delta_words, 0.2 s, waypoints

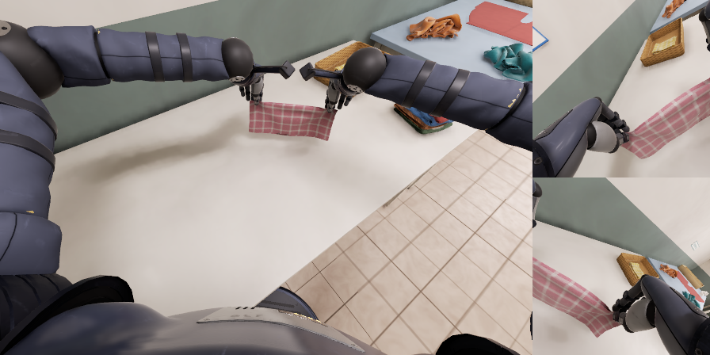R 184 391 515, 2 99 15, 14 -15 98, 0, tips 15 37 125, 22 48 125, 6 48 125, -13 47 122, -27 49 109. L -26 390 544, 2 99 15, -14 15 -98, 0, tips 14 -39 125, 22 -52 126, 2 -51 125, -13 -47 122, -27 -49 110. Base. Head 8 56. Camera 555, 0 83 56, 100 0 0

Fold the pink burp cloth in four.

R left 5 down 12 away 5 tipaway 0t505536482i496481491m499490494 L left 7 down 13 away 6 ccw 1t505465482i497522490m502509495 B500500500
